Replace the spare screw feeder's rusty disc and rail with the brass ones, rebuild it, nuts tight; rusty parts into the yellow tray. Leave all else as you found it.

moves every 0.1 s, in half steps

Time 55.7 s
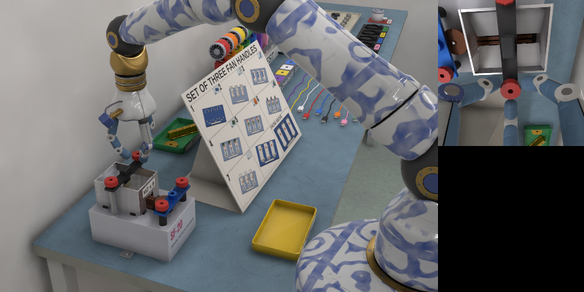C529 R452635485500600500453500588030t500477646i520511647m480511647e511545438

R500500500502620501500
R500498500502618501500
R501498498502618501500
R500498500502618501500
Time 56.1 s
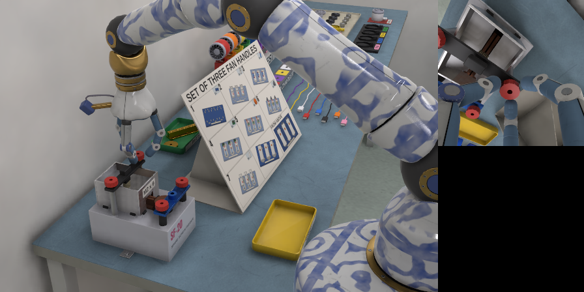C529 R452635485500600500535500594030t500477646i520511647m480511647e508546434

R500500500502620501500
R500500500502620501500
R501500498502620501500
R501500498502618501500
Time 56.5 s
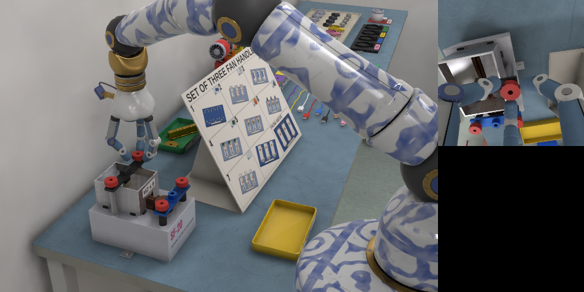C529 R452635485500600500594500534030t500477646i520511647m480511647e505548430

R500500500502618501500
R500500500502620501500
R500500500502620501500
R500498500502612501500
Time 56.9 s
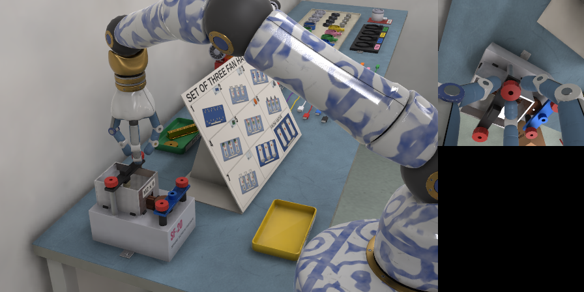C529 R452635485500600500588500452030t500477646i520511647m480511647e502550426

R500498500502572501500
R500500500500528500500
hold
hold
Rt500502500i498499500m503498499
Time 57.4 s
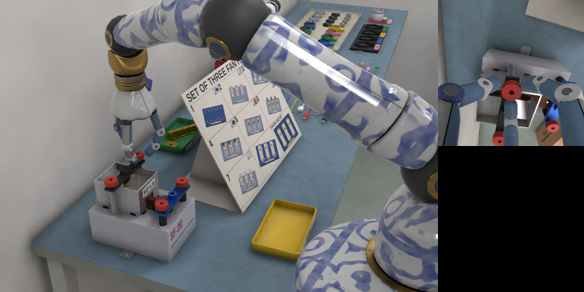C529 R452635485500600500575500434030t500477646i520511647m480511647e501551425

Rt500504500i496498500m505497499
Rt500504500m505497500
R502500501500498500500t500504500i496497500m501500500
Rt500505500i500500499
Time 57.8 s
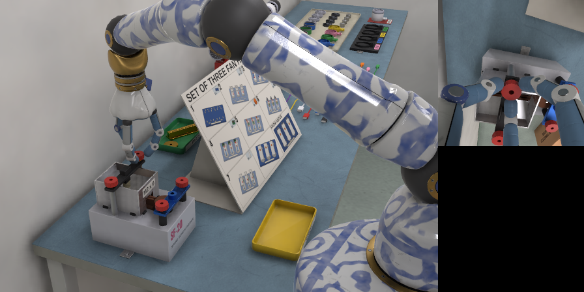C529 R452635485500600500576500435024t500481647i517510647m482510647e501551425

R502500501500492500500t500502499i496498498m505497498
R500500500500452500500t500507497i490494495m513493494
R500500500498410499500t500509495i487492493m516491492
R502500501498388499500t500510495i487492493m516493492
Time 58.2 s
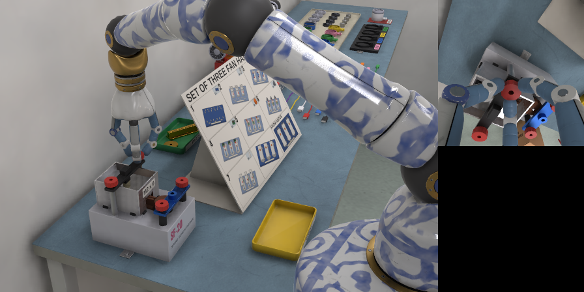C529 R452635485500600500593500462021t500482646i515510646m483508647e502550426

R502500501498382499500t500511495i486491493m517493492
R502498501500380500500t500512494i485490492m519492490
R502498501498380499500t500513494m520492490
R502498501498380499500
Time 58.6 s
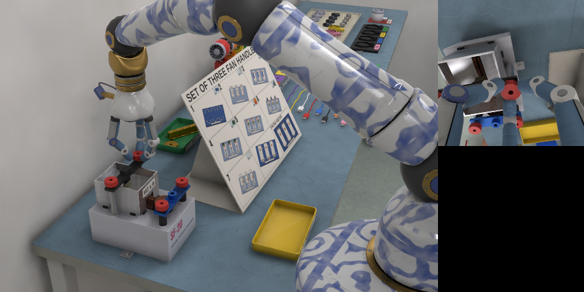C529 R452635485500600500584500554020t500482646i515509646m483508646e505547430

R502498501498380499500i485490491
R502500501498382499500
R501500503498382499500
R501498503498380499500
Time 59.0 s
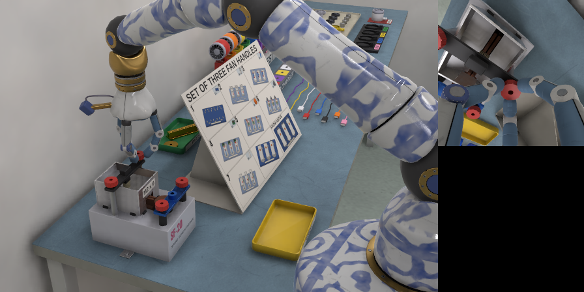C529 R452635485500600500514500599020t500482646i515509646m484508646e508546434

R501498503498380499500
R501500503498380499500
R501500503498380499500
R501500503498382499500
